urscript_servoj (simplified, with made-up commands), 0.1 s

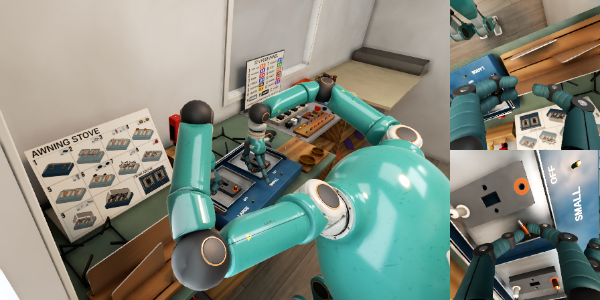R joints 131 36 -85 96 -77 82 92, 457 47 83, 1 0 -100, -100 10 -1, 50, tips 0 -10 143, 12 11 144, -12 104 128. L joints 144 120 -83 125 -62 109 115, 331 391 224, 0 0 -100, 25 97 0, 20, tips 0 19 129, 12 -18 131, -12 -18 131. Torso joints 348. Base. Camera -137 725 752, 62 -56 -55, -64 -76 5
right: servoj([2.2880, 0.6368, -1.4881, 1.6800, -1.3410, 1.4384, 1.6106])
right: rq_move(153)
right: set_thumb([0.000, -0.010, 0.143])
right: set_index([0.012, 0.011, 0.144])
right: set_middle([-0.012, 0.104, 0.128])
left: servoj([2.5103, 2.0915, -1.4565, 2.1849, -1.0854, 1.9068, 2.0086])
left: rq_move(214)
left: set_thumb([0.000, 0.019, 0.129])
left: set_index([0.012, -0.018, 0.131])
left: set_middle([-0.012, -0.018, 0.131])
set_torso([0.348])
set_base([0.000, 0.000, 0.0000])

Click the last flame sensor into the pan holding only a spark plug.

right: servoj([2.3001, 0.6408, -1.4781, 1.6757, -1.3278, 1.4523, 1.6067])
right: rq_move(158)
right: set_thumb([0.000, -0.008, 0.143])
right: set_index([0.012, 0.009, 0.144])
right: set_middle([-0.012, 0.105, 0.127])
left: set_index([0.012, -0.019, 0.131])
left: set_middle([-0.012, -0.019, 0.131])
set_base([0.000, 0.000, 0.0001])
